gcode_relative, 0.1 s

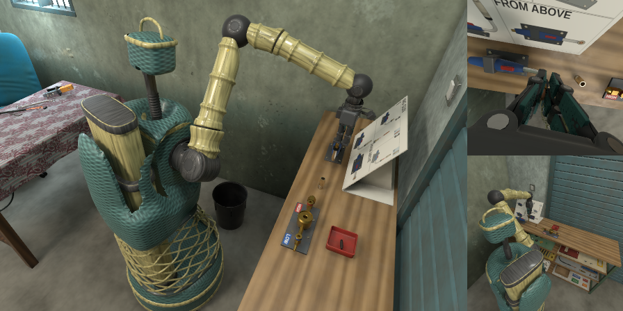R 525 -571 176, 2 1 -100, -98 -19 -2, 9. Base. Camera -456 -903 856, 56 53 -63, 69 -72 0

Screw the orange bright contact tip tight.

G91 G1 X-2.4 Y0.5 Z-0.1 A0.0 B0.1 C-9.6 S0.0
